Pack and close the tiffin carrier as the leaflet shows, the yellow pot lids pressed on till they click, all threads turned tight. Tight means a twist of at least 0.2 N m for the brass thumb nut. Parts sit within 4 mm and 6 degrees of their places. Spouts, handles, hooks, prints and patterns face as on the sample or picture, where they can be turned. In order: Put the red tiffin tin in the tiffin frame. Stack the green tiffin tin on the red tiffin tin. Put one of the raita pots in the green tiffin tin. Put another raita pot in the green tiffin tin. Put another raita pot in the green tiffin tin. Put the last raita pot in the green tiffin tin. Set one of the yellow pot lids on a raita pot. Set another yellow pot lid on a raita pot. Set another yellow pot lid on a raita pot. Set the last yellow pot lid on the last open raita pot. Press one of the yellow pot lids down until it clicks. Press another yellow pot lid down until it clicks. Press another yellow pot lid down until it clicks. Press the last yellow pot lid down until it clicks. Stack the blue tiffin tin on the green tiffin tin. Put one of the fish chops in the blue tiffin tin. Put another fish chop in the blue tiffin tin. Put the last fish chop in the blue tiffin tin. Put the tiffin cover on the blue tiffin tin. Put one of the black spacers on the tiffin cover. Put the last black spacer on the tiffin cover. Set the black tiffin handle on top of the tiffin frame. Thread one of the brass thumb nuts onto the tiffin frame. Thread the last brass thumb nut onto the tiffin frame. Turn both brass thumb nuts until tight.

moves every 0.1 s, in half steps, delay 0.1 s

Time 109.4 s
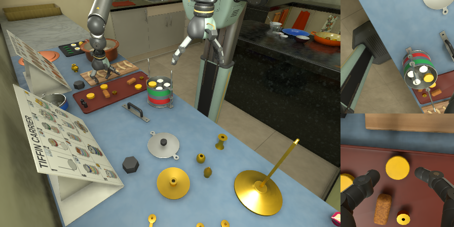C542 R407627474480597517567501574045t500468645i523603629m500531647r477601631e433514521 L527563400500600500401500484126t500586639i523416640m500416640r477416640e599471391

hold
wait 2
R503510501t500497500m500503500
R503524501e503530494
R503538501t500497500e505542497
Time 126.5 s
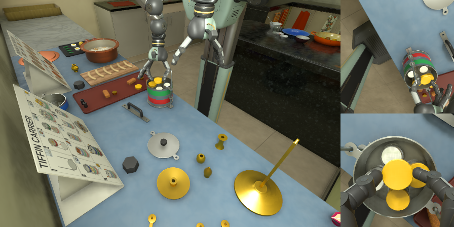C542 R490607444498594466400501510038t500472645i523591638m500527646r477590639e440502508 L528563400500600500401500484126t500585639i523416640m500416640r477416640e599471391

hold
R501498502
hold
R503502494
R507506483496500502500
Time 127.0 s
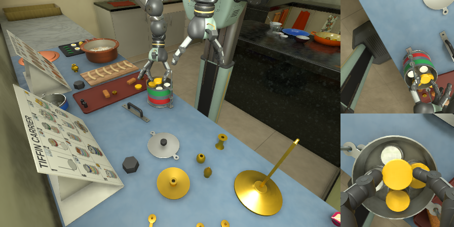C542 R490608444497594466400501510038t500472645i523591638m500527646r477590639e440503508 L528563400500600500401500484126t500585639i523416640m500416640r477416640e599471391

R510512476495500503500
R510518476495500503500
R506520486
R503518496
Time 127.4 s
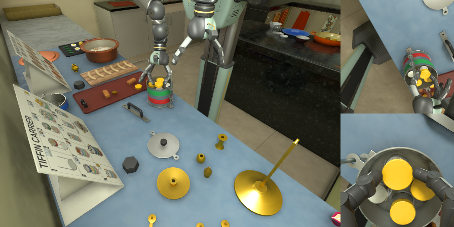C542 R491611439496593463400500510038t500472645i523591638m500527646r477590639e443506504 L528563400500600500401500484126t500586639i523416640m500416640r477416640e599471391

R501514502
R500510504
hold
hold
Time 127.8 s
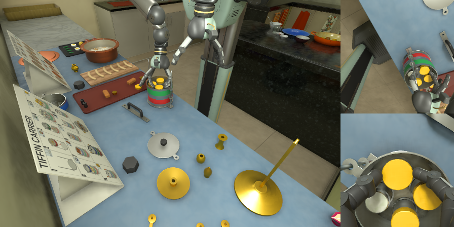C542 R492614438496593463400499510038t500472645i523591638m500527646r477590639e443508503 L528563400500600500401500484126t500585639i523416640m500416640r477416640e599471391

R501498502
hold
Rt500503500m500496499
Rt500501500m500498500
Rt500499500m500501500
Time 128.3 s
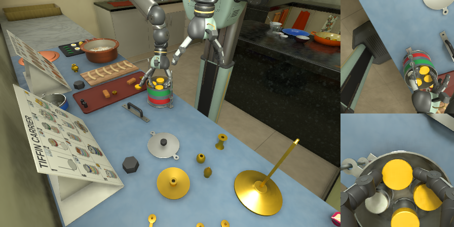C542 R492614438496593463400499510038t500471645i523591638m500527646r477590639e443509503 L528563400500600500401500484126t500585639i523416640m500416640r477416640e599471391

hold
Rt500499500m500501500
Rt500499500m500501500
Rt500498500m500502500
